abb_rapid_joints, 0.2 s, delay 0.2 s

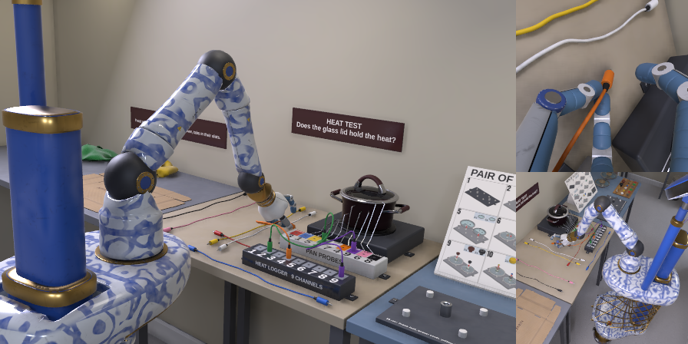R joints 11 42 -1 120 -9 -30 64, 622 -107 30, 73 -9 -68, 24 -90 38, 26, tips 0 -8 147, 40 23 147, -7 4 147. Torso joints 562. Base. Camera -822 -814 590, 84 48 -24, 50 -87 4
MoveAbsJ [11.5,42.1,-1.2,119.9,-8.8,-29.6,64.0], vmax, fine, tool0;
g_MoveTo 25.8;
Set_thumb [0.0,-8.2,147.1];
Set_index [40.1,23.0,146.6];
Set_middle [-7.1,4.1,146.9];
Set_torso [561.6];
Set_base [0.0,0.0,0.0];

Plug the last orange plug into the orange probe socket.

g_MoveTo 16.1;
Set_thumb [0.0,-7.8,146.9];
Set_index [26.0,15.2,150.5];
Set_middle [-6.6,3.6,146.7];
Set_base [-0.1,0.1,0.0];
